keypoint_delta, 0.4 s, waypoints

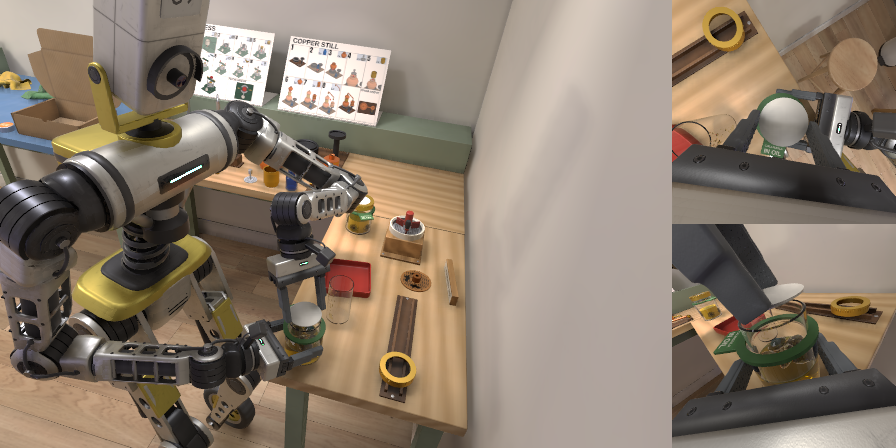R -4 689 577, 82 18 54, 55 1 -84, 80. L -10 609 577, 17 94 -29, -86 0 -51, 66. Base. Camera 735, 5 57 82, 100 -9 0

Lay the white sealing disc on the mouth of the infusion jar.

R500500500502500496497500504 L500502500504500502497499497 B500500500
